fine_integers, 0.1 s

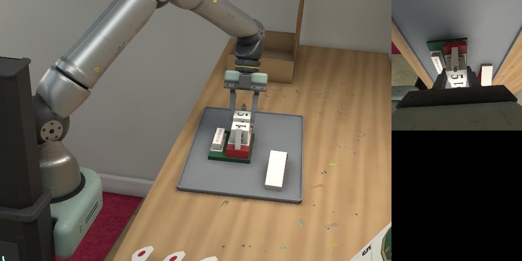R 414 -388 85, -37 -2 -93, 5 -100 0, 44. Base. Camera -1031 -564 805, 87 18 -47, 22 -98 2
41397,-38844,8456,30754,846,-5976,4408,0,0,0

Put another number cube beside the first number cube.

41198,-38819,8457,30754,849,-5978,3409,10,0,0
